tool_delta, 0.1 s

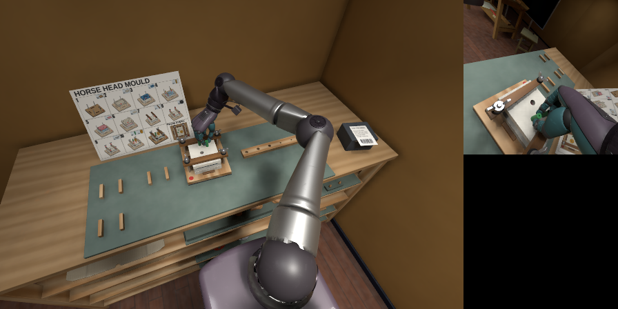R -103 636 569, 0 100 -3, -79 -2 -61, 1, tips 15 34 125, 16 56 126, 6 44 67, -10 41 59, -21 41 54. Base. Camera 752, 0 78 62, 100 0 0

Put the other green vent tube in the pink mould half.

R500500500500500500499t499502500i500498500m500500500r500500500l501499500 B500500500
